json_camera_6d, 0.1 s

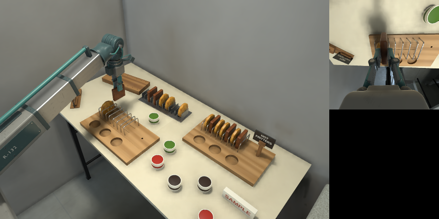R -226 -111 1183, -3 74 68, 73 48 -49, 16. Base. Camera 1636, 0 -76 -65
{"arm": {"position": [-0.226, -0.111, 1.183], "rotation": [0.680, -0.479, 0.555, 0.732, 0.478, -0.486], "gripper": 0.016}, "base": [0.000, 0.000, 0.000]}

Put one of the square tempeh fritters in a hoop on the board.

{"arm": {"position": [-0.261, -0.076, 1.160], "rotation": [0.688, -0.467, 0.555, 0.724, 0.491, -0.485], "gripper": 0.015}, "base": [0.000, 0.000, 0.000]}
